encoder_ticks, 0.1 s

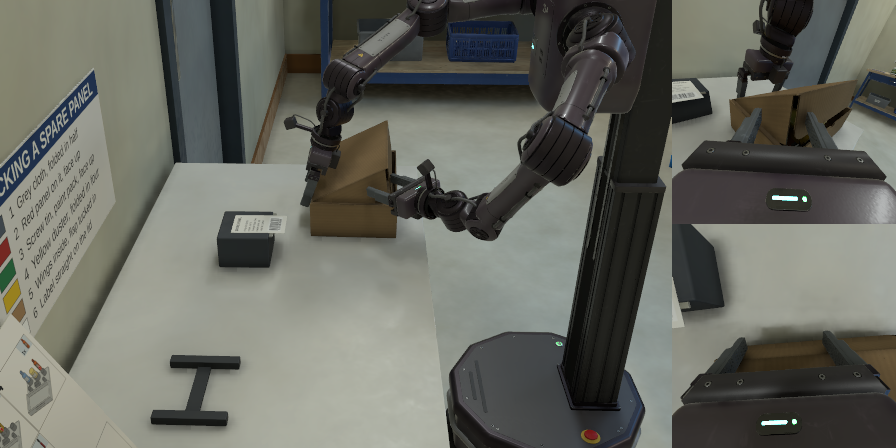R joints 84 -8 -115 44 -59 -2 -33, 638 28 874, 31 -1 -95, -2 -100 0, 110. L joints 56 62 -121 108 46 9 -116, 463 117 931, 68 -73 -10, -72 -69 11, 63. Torso joints 780. Base. Camera 514 1660 1714, 3 -87 -50, -100 -3 0
3006,1962,742,2547,1379,2020,1675,110,2689,2759,668,3275,2573,2148,728,63,780,0,0,2048

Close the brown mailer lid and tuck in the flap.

3005,1960,741,2546,1379,2021,1674,110,2650,2724,673,3228,2630,2165,704,62,780,0,0,2048
